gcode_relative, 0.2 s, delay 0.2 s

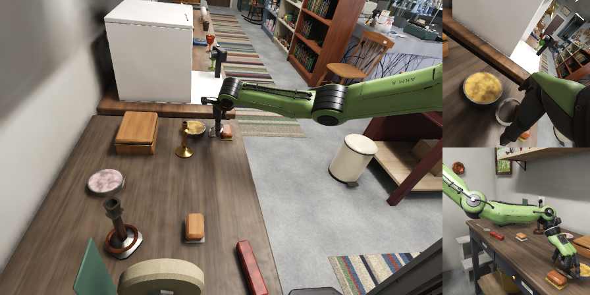R 493 -630 912, 1 1 -100, 2 -100 -1, 72, tips 15 -12 123, 15 106 123, 7 43 74, -10 40 66. Camera 603 131 1442, -14 -75 -64, -99 10 10

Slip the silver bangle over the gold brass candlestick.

G91 G1 X0.8 Y-0.1 Z-8.0 A0.4 B-0.1 C0.5 S65.3
